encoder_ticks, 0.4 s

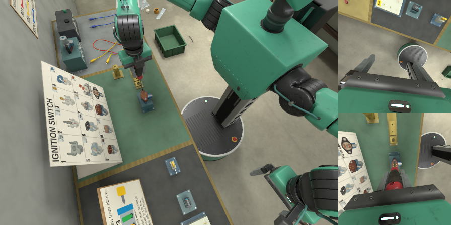R joints 116 43 -101 113 110 -89 160, 505 -169 211, 0 0 -100, -100 2 0, 32. L joints 9 105 13 126 116 -99 39, 372 423 254, 0 0 -100, 0 -100 0, 110. Torso joints 580. Base. Camera 631 279 765, -24 -37 -90, -87 49 3
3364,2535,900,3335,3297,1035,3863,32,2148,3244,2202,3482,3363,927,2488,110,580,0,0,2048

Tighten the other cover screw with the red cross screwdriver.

3359,2533,919,3328,3302,1016,3663,7,2148,3246,2203,3481,3365,926,2487,110,579,0,0,2048
